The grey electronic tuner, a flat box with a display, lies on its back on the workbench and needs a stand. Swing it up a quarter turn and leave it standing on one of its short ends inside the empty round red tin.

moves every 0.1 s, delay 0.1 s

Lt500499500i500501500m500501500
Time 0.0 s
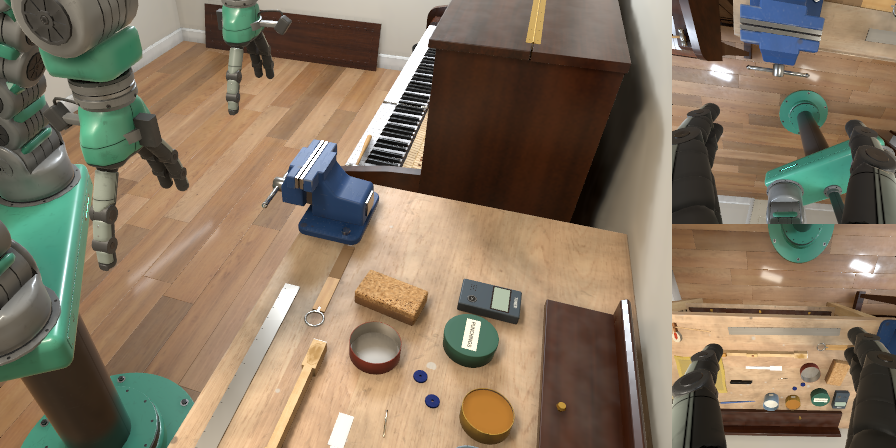C540 R448597371500600500525500597126t500425646i512574647m488574647e387516386 L465604472500600500475500403126t500575645i512426647m488426647e404528483

L504500498500500499500t500494500i500506500m500506500
L509501494499501498500t500488500i500512500m500512500
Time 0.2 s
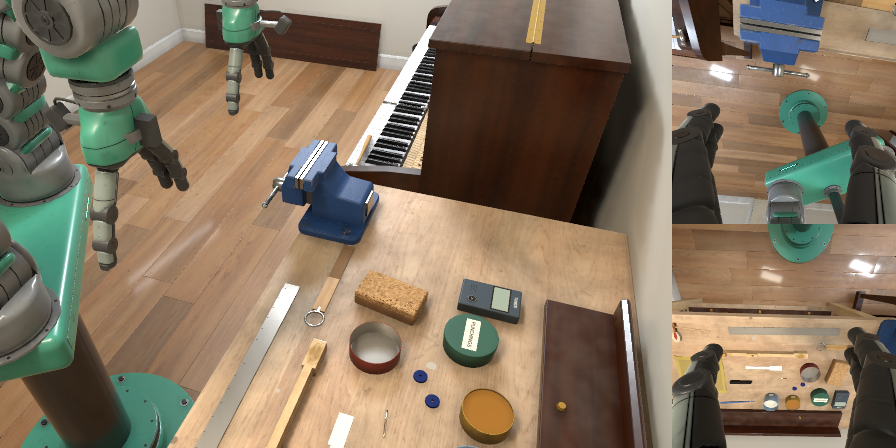C540 R448597371500600500525500597126t500425646i512574647m488574647e387516386 L466604471500600500475500403126t500573646i512428647m488428647e404528483

L518503488498502497500t500488500i500512500m500512500
L526505482497502495500t500490500i500511500m500511500
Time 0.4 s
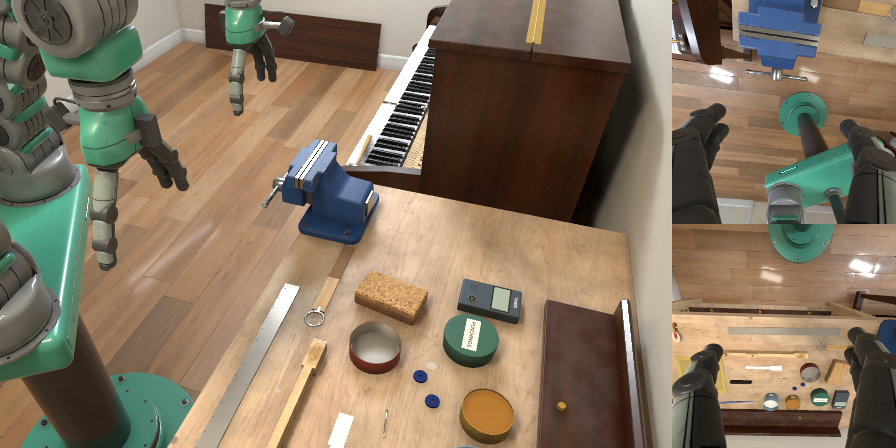C540 R448597371500600500525500597126t500425646i512574647m488574647e387516386 L469605469502600499473499404110t500565646i512437647m488437647e406529482

L535508476496502493500t500493500i500511500m500511500
L541510471496503492500t500495500i500511500m500511500
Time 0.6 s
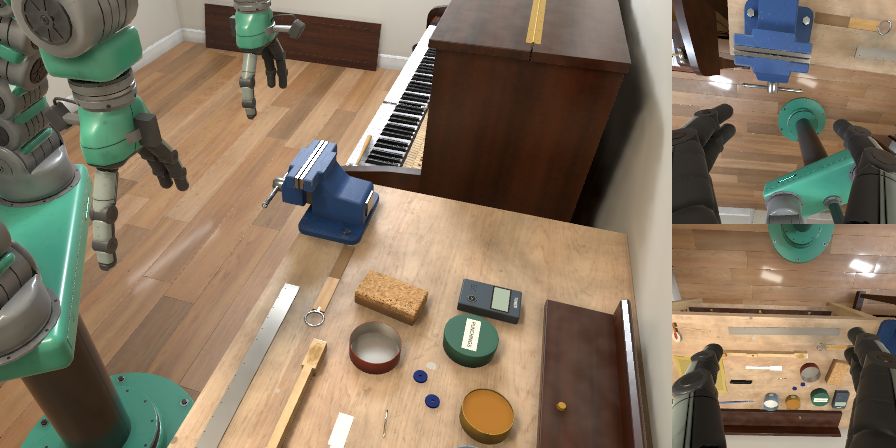C540 R448597371500600500525500597126t500425646i512574647m488574647e387516386 L477606464507600496472498404100t500560646i512442647m488442647e411532480

L544511469496504491500t500495500i500511500m500511500
L546512468495504490500t500494500i500504500m500504500
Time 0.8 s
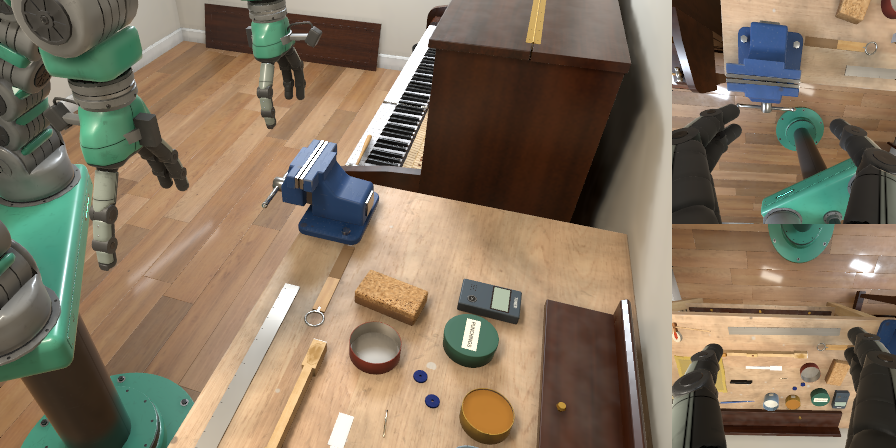C540 R448597371500600500525500597126t500425646i512574647m488574647e387516386 L486608458512599493469497405090t500557646i512449647m488449647e416536477

L546514468495504489500t500493500i500504500m500504500
L545514468495505488500t500498500i500501500m500501500
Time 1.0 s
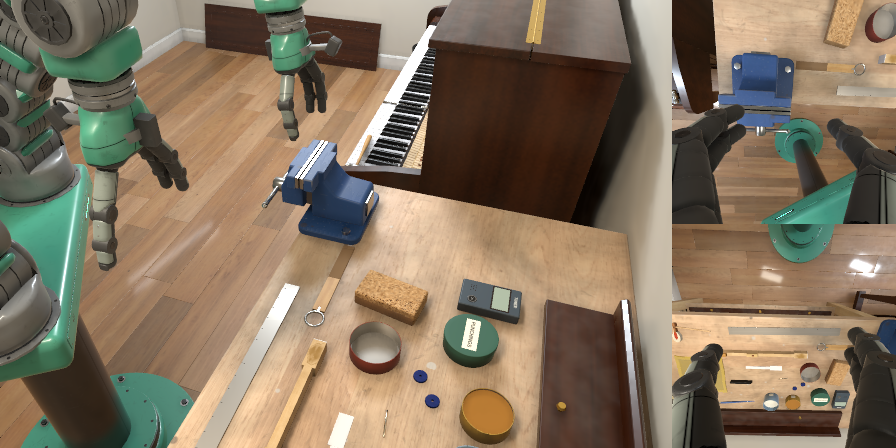C540 R448597371500600500525500597126t500425646i512574647m488574647e387516386 L496611451519598489466496406085t500553646i512451647m488451647e422540475

L545516468495505488500t500494501i500509500m500509500
L546516469495504488500t500500499i500501500m500501500
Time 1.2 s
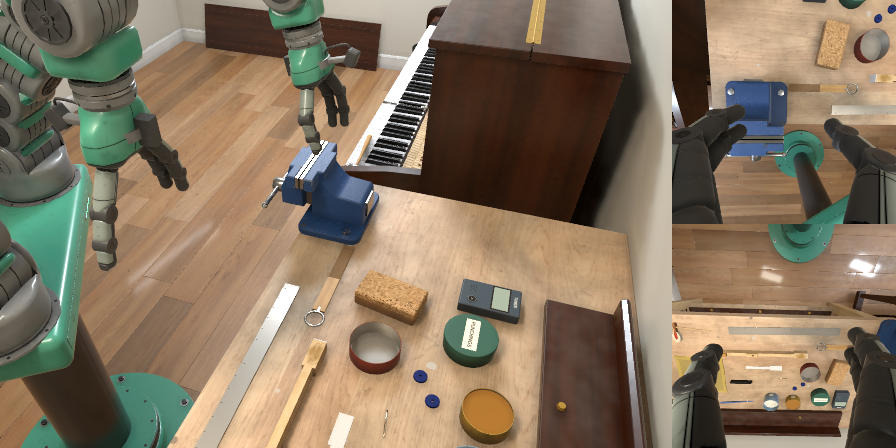C540 R448597371500600500525500597126t500425646i512574647m488574647e387516386 L506614444526596486462496407081t500552646i512453647m488453647e427545472

L545518469495504487500t500498500i500501500m500501500
L544520470495504487500t500485498i500508499m500508499
